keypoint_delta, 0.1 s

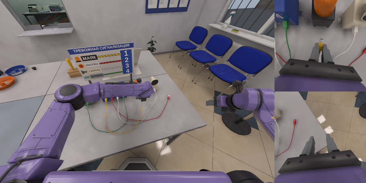R 435 443 295, 7 87 49, 99 0 -15, 40. L 29 551 424, -7 90 42, 99 1 14, 15. Base. Head 0 49. Camera 1457, 0 75 66, 100 0 0

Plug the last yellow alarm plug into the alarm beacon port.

R499500500 L505524528475500500504500499 B500500500 E500500
